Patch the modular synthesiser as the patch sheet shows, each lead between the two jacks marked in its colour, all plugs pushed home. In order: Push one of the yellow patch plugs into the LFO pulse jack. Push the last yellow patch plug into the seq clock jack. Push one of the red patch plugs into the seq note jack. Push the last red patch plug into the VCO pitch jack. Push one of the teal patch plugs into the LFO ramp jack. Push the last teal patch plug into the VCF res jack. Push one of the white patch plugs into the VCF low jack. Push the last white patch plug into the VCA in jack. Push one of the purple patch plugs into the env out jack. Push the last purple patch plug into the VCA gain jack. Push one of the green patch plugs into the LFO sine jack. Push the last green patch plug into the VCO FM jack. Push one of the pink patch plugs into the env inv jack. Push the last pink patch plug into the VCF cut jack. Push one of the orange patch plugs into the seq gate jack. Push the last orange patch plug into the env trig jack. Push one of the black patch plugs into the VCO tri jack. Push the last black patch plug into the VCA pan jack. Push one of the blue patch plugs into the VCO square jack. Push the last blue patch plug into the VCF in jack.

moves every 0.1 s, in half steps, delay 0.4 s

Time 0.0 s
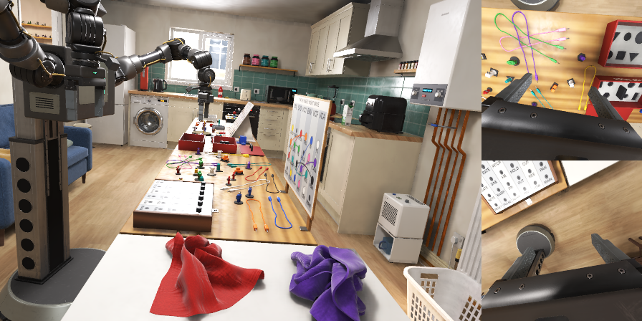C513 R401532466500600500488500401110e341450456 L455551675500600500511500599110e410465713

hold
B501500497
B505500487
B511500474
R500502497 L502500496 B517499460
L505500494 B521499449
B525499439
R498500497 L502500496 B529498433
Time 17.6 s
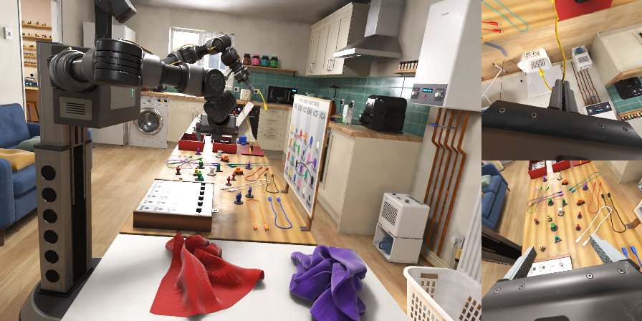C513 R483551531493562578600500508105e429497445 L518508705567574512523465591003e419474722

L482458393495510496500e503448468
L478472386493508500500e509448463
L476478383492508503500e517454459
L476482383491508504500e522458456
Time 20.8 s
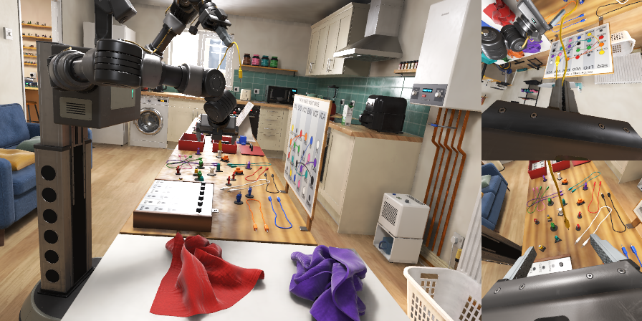C513 R483551531493562578600500508105e429497445 L487470545558571461557498582003e432429632

hold
hold
hold
hold
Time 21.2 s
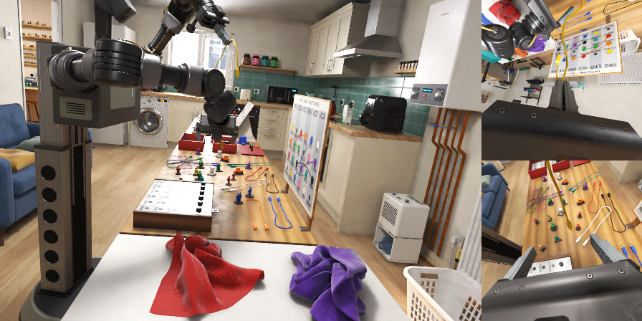C513 R483551531493562578600500508105e429497445 L486469539558571459558500582003e431429626

hold
hold
hold
hold
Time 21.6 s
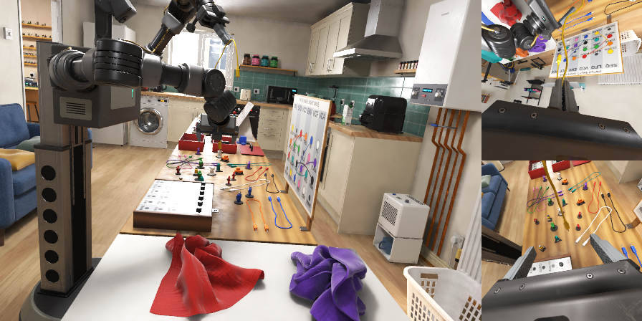C513 R483551531493562578600500508105e429497445 L486469539557571459558500581003e431429626

hold
hold
hold
R498500514
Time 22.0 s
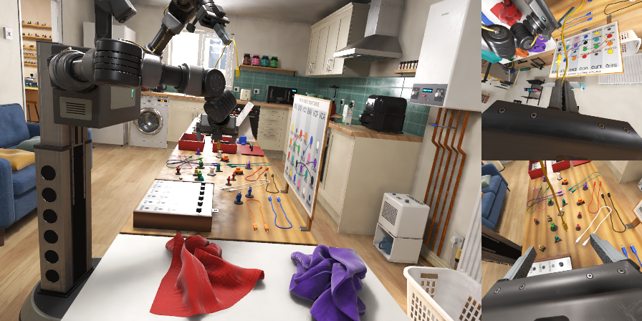C513 R483551531493562578600500508105e429497445 L486469539557571459558500581003e431429626

R496500531
R496502551
R496502561
R496504564
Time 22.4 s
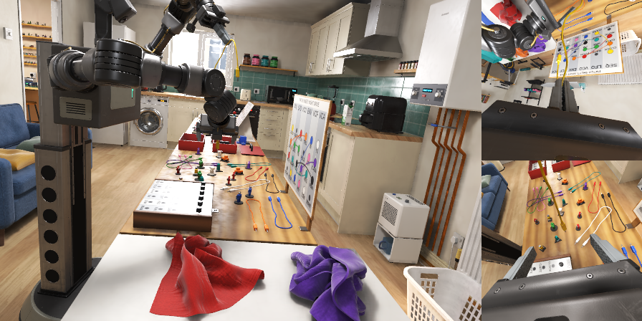C513 R483551531494562578600500508105e429497445 L486469539557571459558500581003e431429626

R494502562500500500475
R496502548
R497500535
R497500520
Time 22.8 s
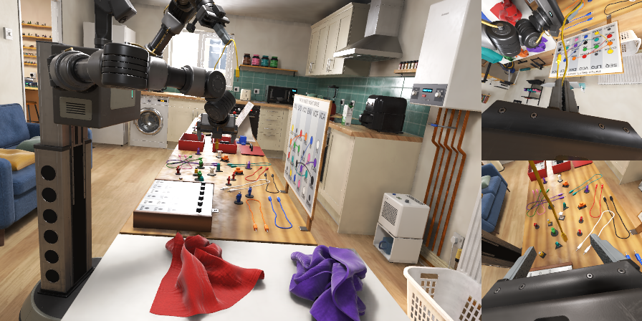C513 R482551542493562578600500508105e433498449 L486469539557571459558500581003e431429626

R499500508
hold
R500500500502500499460
R500500500500500500460
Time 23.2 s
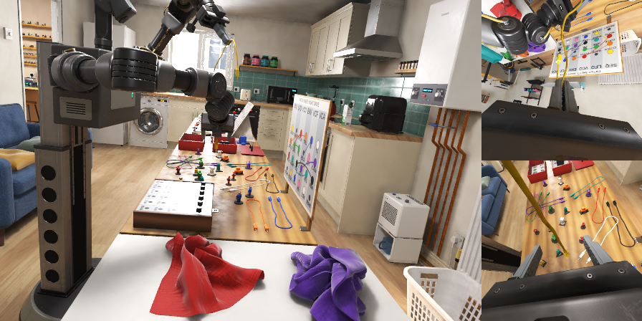C513 R481552549493562578600500508080e437500453 L486469539557571459558500581003e431429626

R500500500500500500460
hold
R500500500500500500460
R500500500500500500464
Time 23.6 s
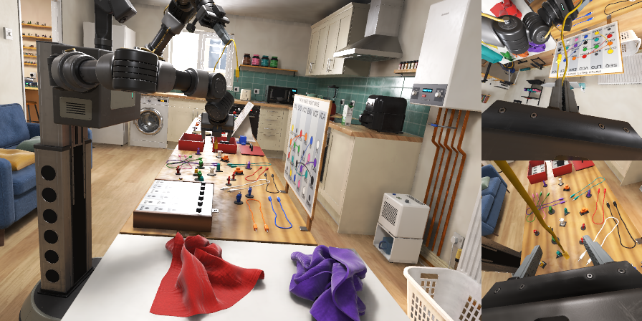C513 R481552549494561579600500508079e437500453 L486469539557571459558500581003e431429626

hold
hold
R498500501499500498500
R499504498492500499500
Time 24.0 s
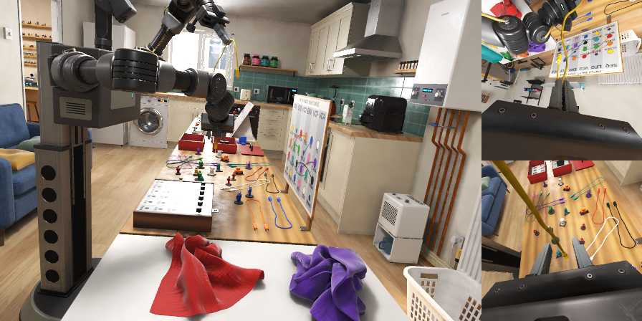C513 R482552549493562579600500508026e437500453 L486469539557571459558500581003e431429626

R500510497482500499500e511470514
R500518497472500499500e519458528
R500522497466500498500e523450540
R500524497463500498500e524454542
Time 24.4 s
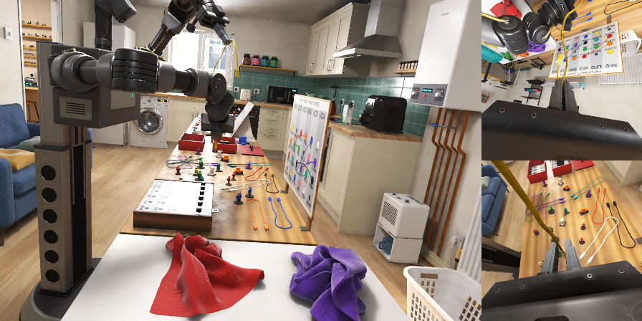C513 R481552549494563578600500508014e437499453 L486469539557571459558500581003e431429626

R501522494465500497500
R499518496470500497500
R499512496476500498510
hold
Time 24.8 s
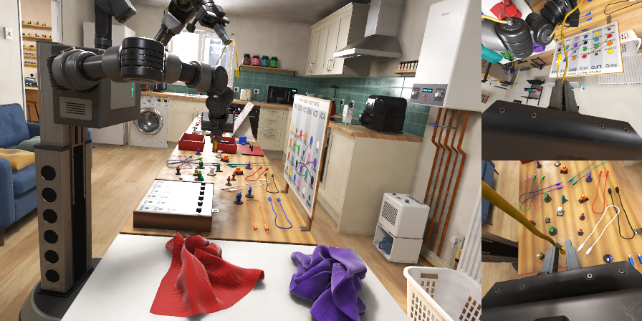C513 R482556549495577563600500508014e441491460 L486469539557571459558500581003e431429626

R500502500494500499500
hold
hold
hold
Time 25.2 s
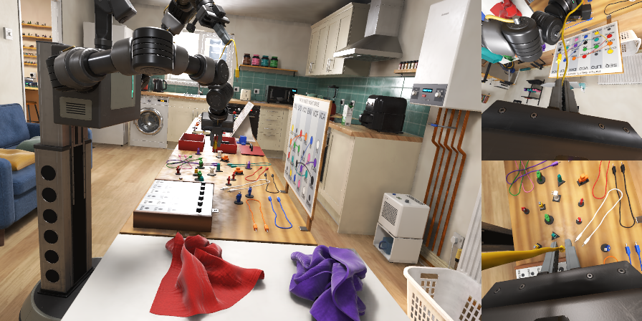C513 R482558548496586550600500508024e444486466 L486469539557571459558500581003e431429626

hold
hold
hold
R499500498500500500476
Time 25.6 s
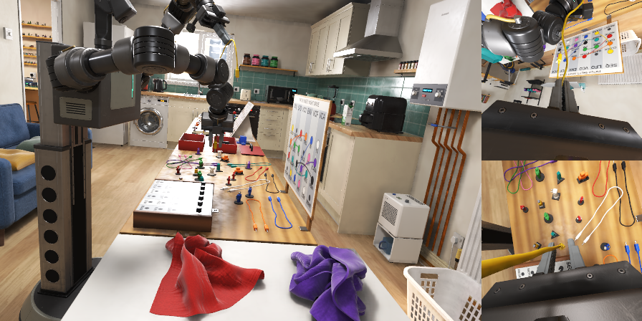C513 R482559548496587550600500508024e444486466 L486469539557571459558500581003e431429626

hold
R500500500
hold
hold
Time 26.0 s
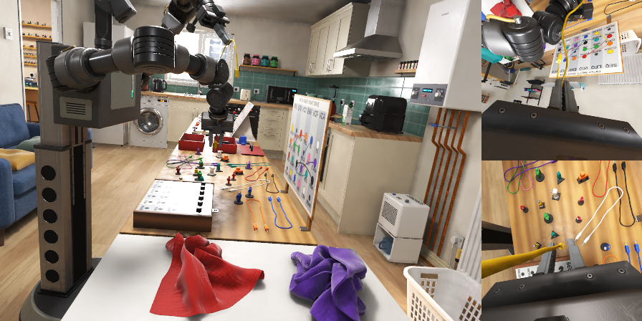C513 R482559548496587550600500508024e444486466 L486469539557571459558500581003e431429626

hold
hold
hold
hold
hold
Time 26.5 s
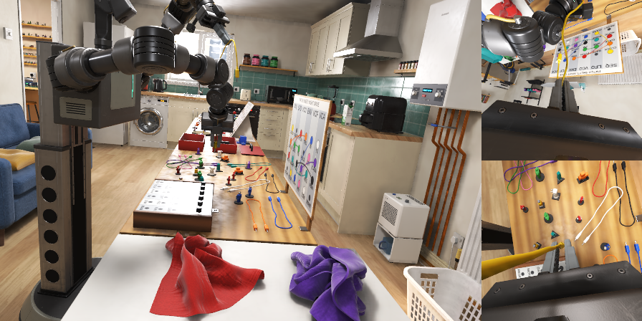C513 R482559548496587550600500508012e444486466 L486469539557571459558500581003e431429626

R484500489500492500500 L497516502500504500500
R469500476500482500500 L494534505500510500500
R447502460500470500500 L492556509500518500500
R431502449500460500500 L490572510500522500500
R416504436500450500500 L485592514500528500500e552538556
R405504424500442500500 L481604515500532500500e558548559
R394504417500438500500 L481614517500536500500e563558560
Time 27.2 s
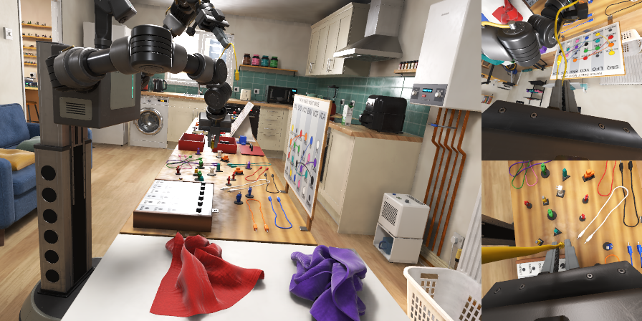C513 R476559544491587549598500518012e442485463 L485474539555571456563500578003e435431630

R392504414498436501500 L479618519500536500500e566570558
R398512419498438501500 L479620519500536503500e563576553
R409526426500444503500 L479620519500536503500e559582548
R433552445500458503500 L482614519500536500500e553582543
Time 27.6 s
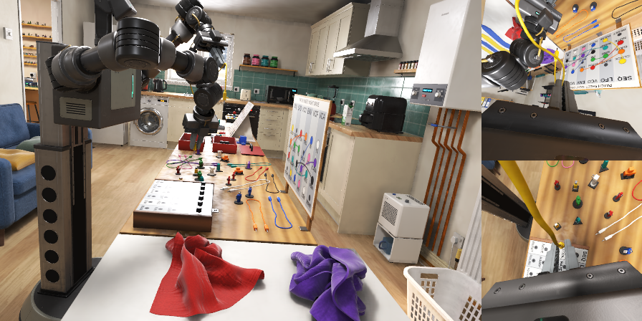C513 R459560530475587543586499551012e434483454 L482493542545571446577499564003e446440641

R459576466498474501500e509528498 L482606516500534500500e546582538
R481586485e518540504 L484594515500528500500e539574531
R494582495 L487578512500524500500e531564524
R500564500 L490556510500518500500e521546517
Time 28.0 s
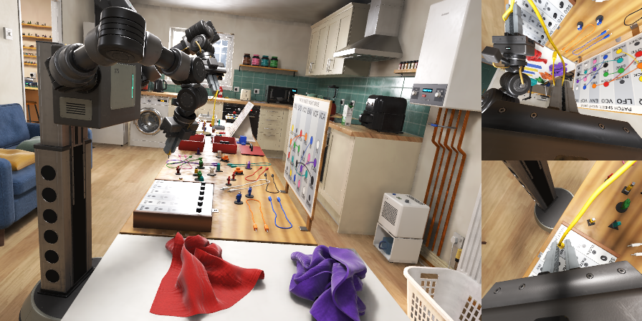C513 R442564516461586532562499578012e429481449 L478516545531571436590500543003e457455650

R500546500 L490540507500514500500
R500522500 L492522503
R500508500 L497508502
hold
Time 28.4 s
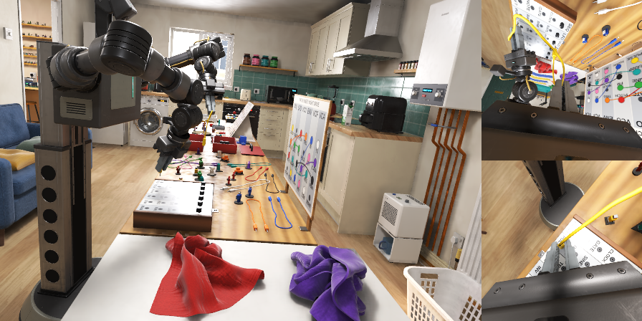C513 R439580514459586529558500581012e433489450 L476532548520571432596500528003e463468655

hold
hold
hold
hold
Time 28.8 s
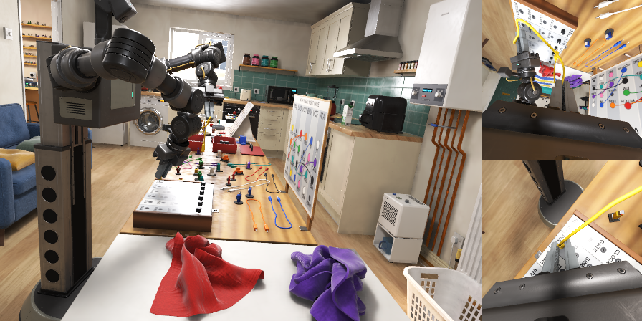C513 R439583514460587529558500581012e433491451 L475535548518571431597500525003e464470656

hold
hold
hold
hold
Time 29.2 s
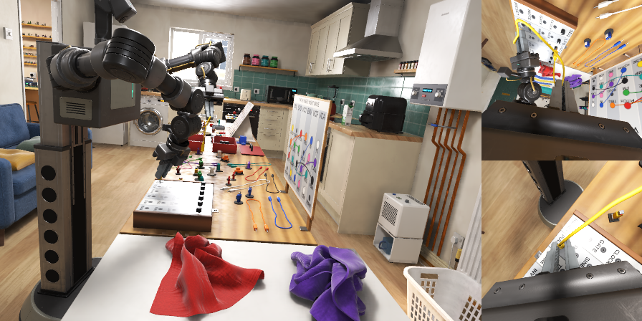C513 R439583514460587529558500581012e433491451 L475535548518571432597500525003e464470656

hold
hold
hold
hold
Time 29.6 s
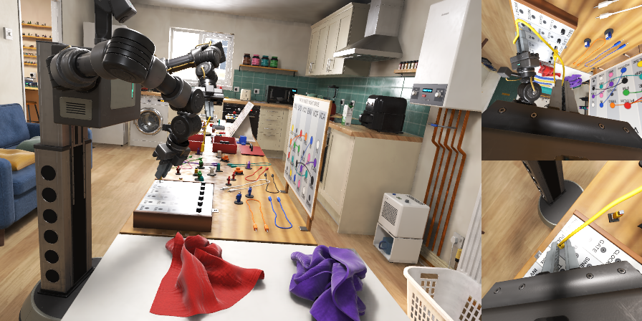C513 R440583514460587529558500581012e433491451 L475535548518571432597500525003e464470656

R497504500
R497510500
R497512500
R498514501
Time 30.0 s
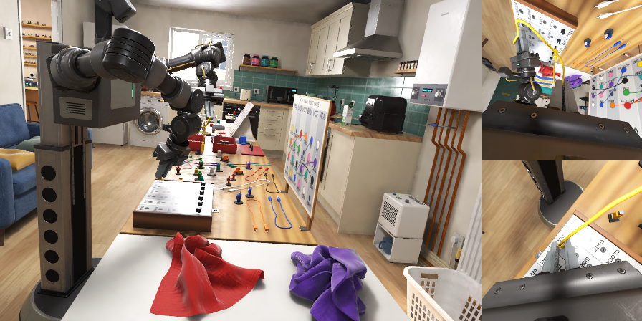C513 R440583514460587529558500581012e433491451 L475535548518571432597500525003e464470656

R498514501
R500516500 L500500500
R500516500
R500518500
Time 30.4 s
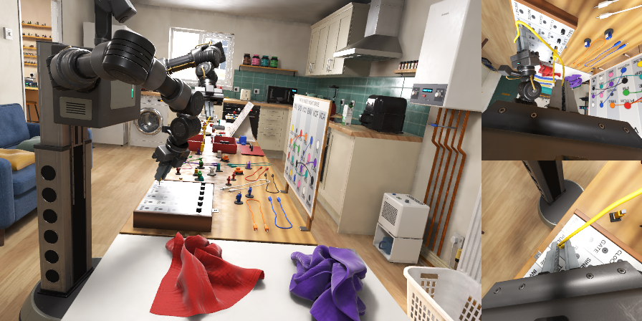C513 R439585514460587529558500581012e434493451 L475535548518571432597500525003e464470656

R500522500500500500500
R500524500
R500526500
R500526500
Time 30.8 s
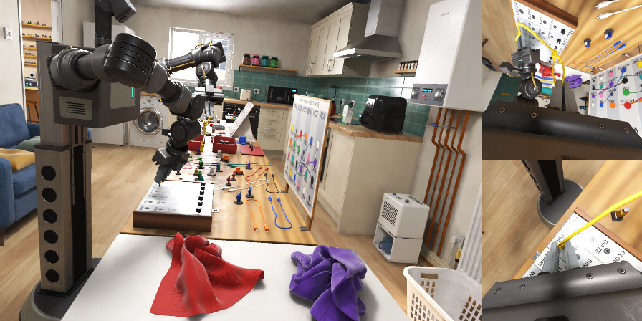C513 R439587514460587529558500581012e434495451 L475535548518571432597500525003e464470656

R500520500
R500518500
R500510500
R500500500
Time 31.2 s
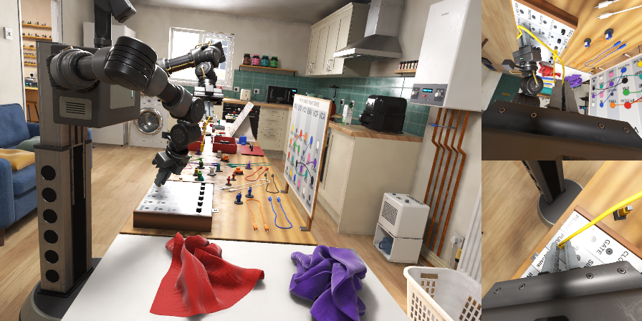C513 R439589514459586530558500581012e435496451 L474535548518571431597499525003e464470656

R500498500
hold
hold
hold
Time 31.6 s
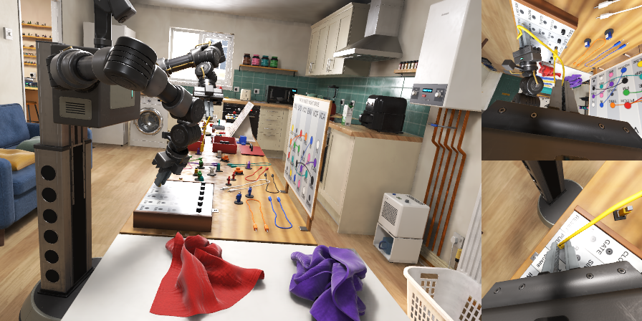C513 R439589514459586530558500581012e435496451 L475535548518571432597500525003e464470656

R500498500
hold
hold
R500496500
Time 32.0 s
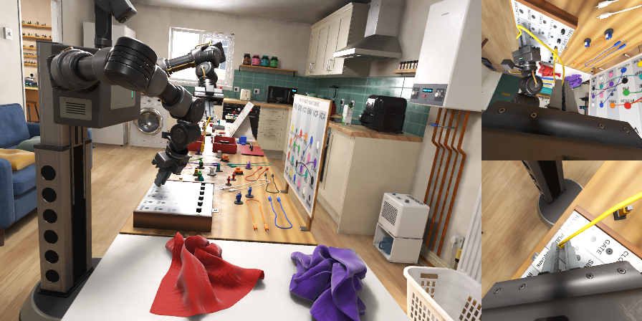C513 R439589514459586529558500581012e435496451 L475535548518571432597500525003e464470656

hold
hold
hold
hold
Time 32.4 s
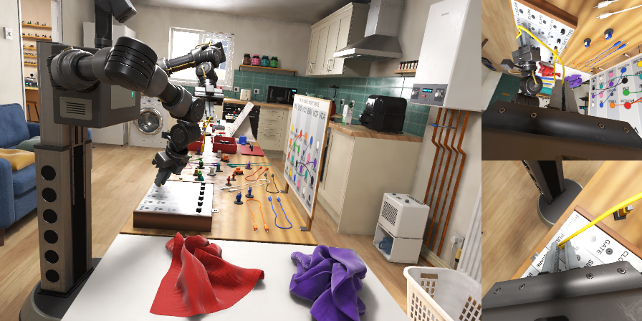C513 R439589514459586529558500581012e435496451 L475535548518571432597500525003e464470656

hold
hold
hold
hold
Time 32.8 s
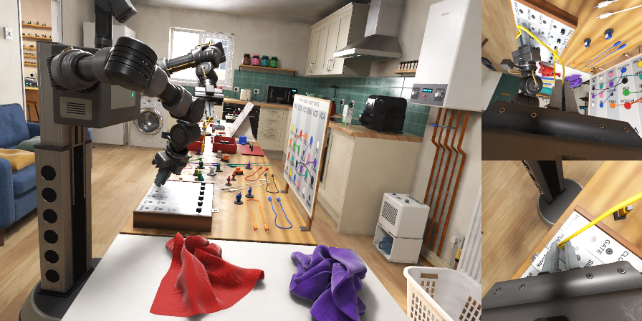C513 R439589514459587529558500581012e435496451 L475535548518571432597500525003e464470656

hold
hold
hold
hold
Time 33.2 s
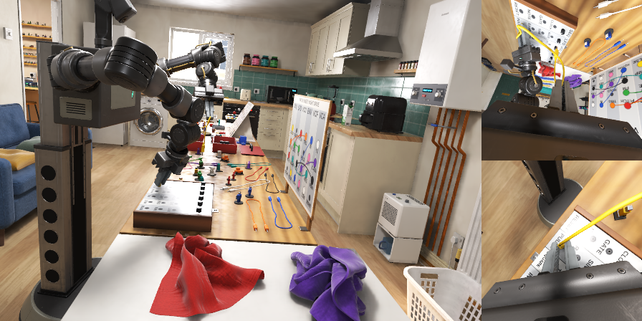C513 R439589514459587529558500581012e435496451 L475535548518571432597500525003e464470656

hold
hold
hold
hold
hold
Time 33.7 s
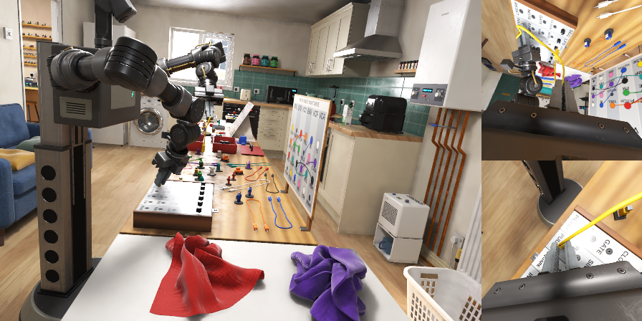C513 R439589514459587529558500581012e435496451 L475535548518571432597500525003e464470656

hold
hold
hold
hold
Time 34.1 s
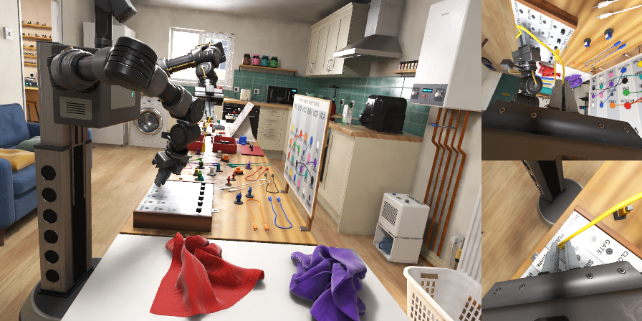C513 R439589514459587529558500581012e435496451 L475535548518571432597500525003e464470656

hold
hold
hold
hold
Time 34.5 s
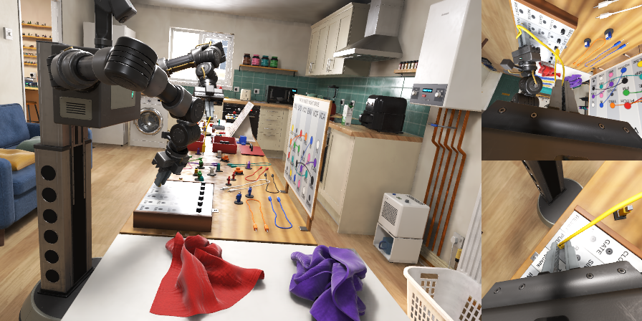C513 R439589514459587529558500581012e435496451 L475535548518571432597500525003e464470656

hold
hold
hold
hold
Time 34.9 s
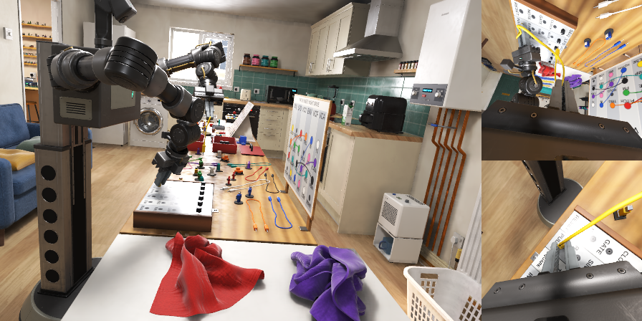C513 R439589514459587529558500581012e435496451 L475535548518571432597500525003e464470656

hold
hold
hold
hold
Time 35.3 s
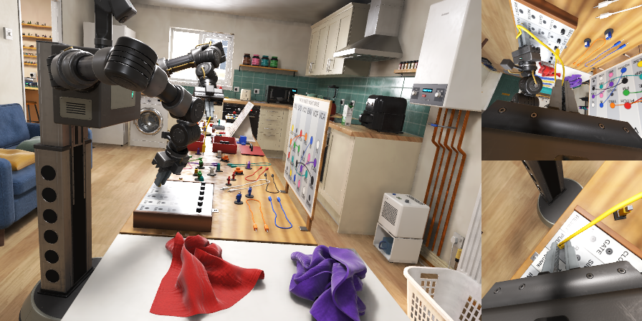C513 R439589514459587529558500581012e435496451 L475535548518571432597500525003e464470656

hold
R500496500500500500510
R500496500500500500507
hold
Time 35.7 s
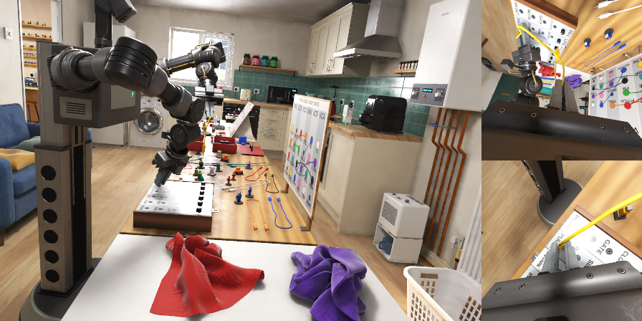C513 R439589514459587529558500581012e435496451 L475535548518571432597500525003e464470656

hold
R502496499
R508482494
R516464488
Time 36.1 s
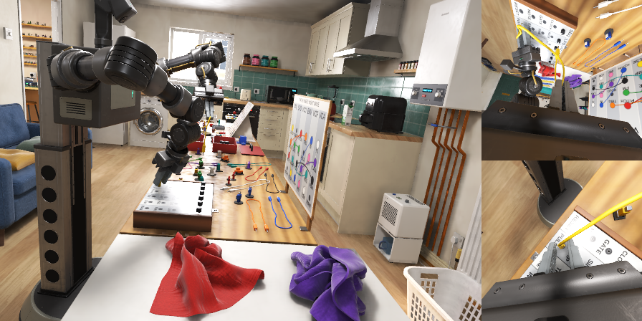C513 R439589514460587529558500581022e434496451 L475535548518571432597500525003e464470656

R522446483
R524432482e487448500
R528416481
R538410491500508500500
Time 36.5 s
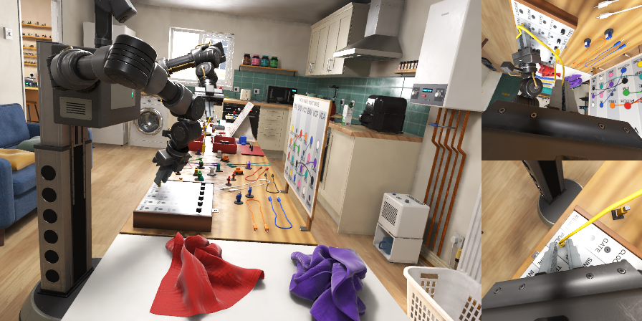C513 R441585513459587529558500581019e434493451 L475535548518571432597500525003e464470656

R562420513500530500500
R585440536500552500508
R597464552501566502500
R596480557501568502514
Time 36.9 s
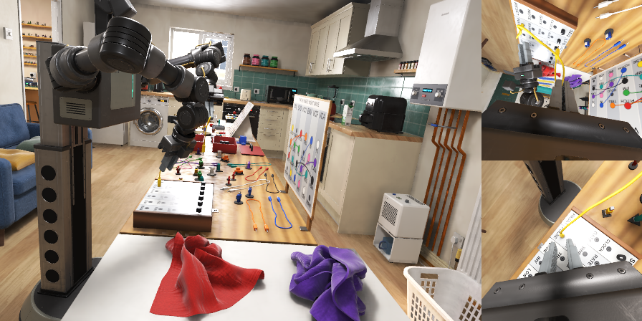C513 R446571510460587530560500580019e431483450 L475535548518571432597500525003e464470656

R587490555500562500500
R569494545500550500509
R551496534500538500500e512510509
R533496520500526500500e506500508
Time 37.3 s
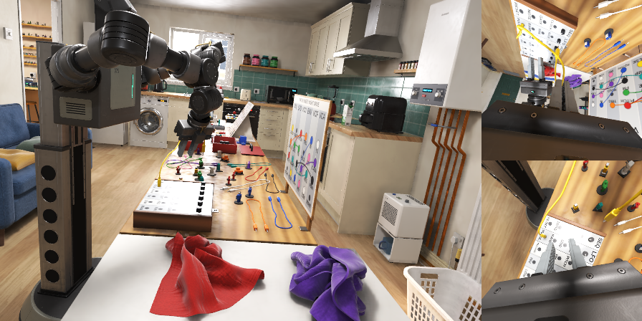C513 R463562518474586543585500552035e432483451 L475535548518571432597500525003e464470656

R517498509e501498502
hold
hold
hold
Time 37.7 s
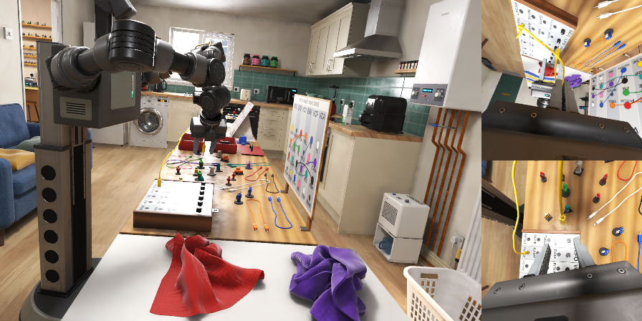C513 R474561525486586548596501527044e435485454 L475535548518571432597500525003e464470656

hold
hold
R498502501
hold
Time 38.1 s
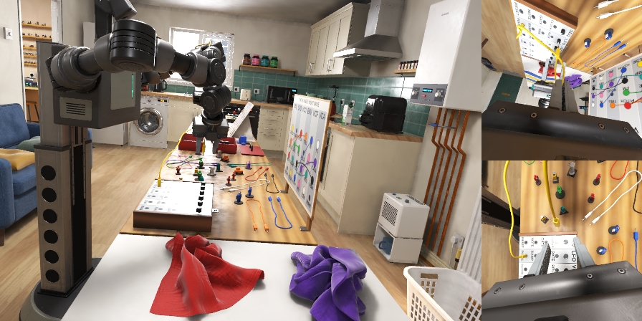C513 R475561526487586549597500525044e435485454 L475535548518571432597500525003e464470656

hold
hold
hold
hold
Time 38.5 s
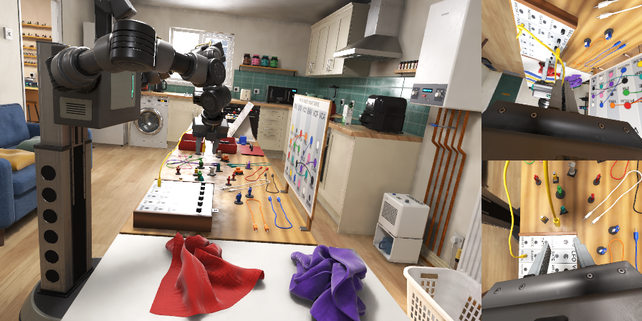C513 R475561526487586548597500525044e435486454 L475535548518571432597500525003e464470656

hold
R495500514499500498495
R493500528499500498490
R489500541496500498500
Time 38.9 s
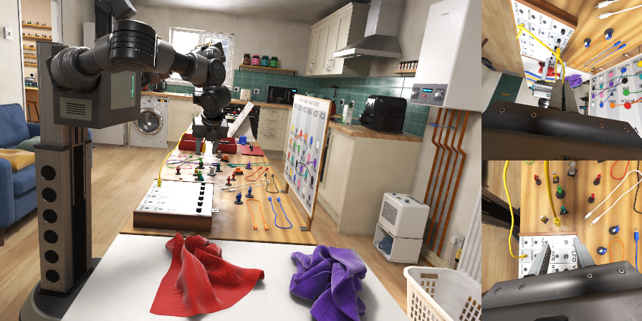C513 R475561526487587548597500525044e435486454 L475535548518571432597500525003e464470656

R488500547496500498496
R488500544
R493500533497500500500
R496498518
